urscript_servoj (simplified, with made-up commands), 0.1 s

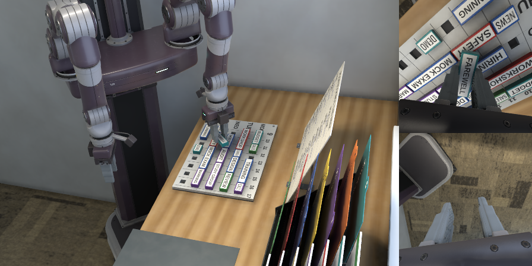R joints 0 43 22 125 0 -10 116, 317 -188 77, 0 0 -100, 90 -43 0, 42. L joints 1 41 34 120 1 -15 -1, 288 196 54, -1 1 -100, -3 100 1, 24. Torso joints 811. Base. Camera 1584 -374 1106, -75 29 -59, 41 91 -8
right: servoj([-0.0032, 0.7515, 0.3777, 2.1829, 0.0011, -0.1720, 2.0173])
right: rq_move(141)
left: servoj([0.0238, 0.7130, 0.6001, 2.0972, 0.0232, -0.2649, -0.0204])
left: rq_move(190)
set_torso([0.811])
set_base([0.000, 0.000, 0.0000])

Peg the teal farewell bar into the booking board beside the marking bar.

right: servoj([-0.0020, 0.7515, 0.3776, 2.1830, -0.0048, -0.1721, 2.0220])
left: servoj([-0.1686, 0.7274, 0.5603, 2.0362, 0.0038, -0.1838, -0.0363])
left: rq_move(255)
set_base([0.000, 0.000, -0.0004])
